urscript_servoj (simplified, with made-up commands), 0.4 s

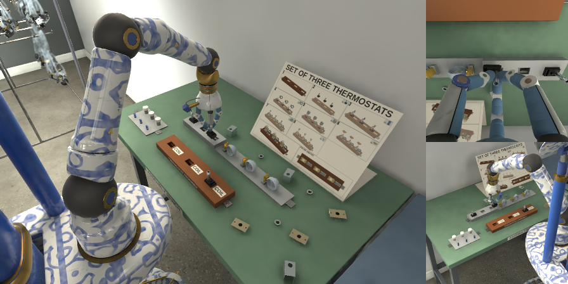R joints -43 30 -17 96 10 55 -48, 476 249 940, 1 1 -100, 34 94 1, 5, tips 0 -12 145, 8 5 145, -9 5 145. Torso joints 512. Base. Camera 124 -490 1559, 34 68 -65, 89 -46 -2
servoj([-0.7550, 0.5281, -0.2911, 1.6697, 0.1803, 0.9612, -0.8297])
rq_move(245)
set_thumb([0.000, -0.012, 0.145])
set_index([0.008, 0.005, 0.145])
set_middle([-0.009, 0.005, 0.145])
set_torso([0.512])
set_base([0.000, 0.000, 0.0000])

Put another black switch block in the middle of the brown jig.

servoj([-0.8106, 0.2955, -0.3002, 2.0197, 0.1188, 0.8385, -0.7851])
rq_move(255)
set_thumb([0.000, -0.007, 0.143])
set_index([0.002, 0.002, 0.141])
set_middle([-0.004, 0.002, 0.142])
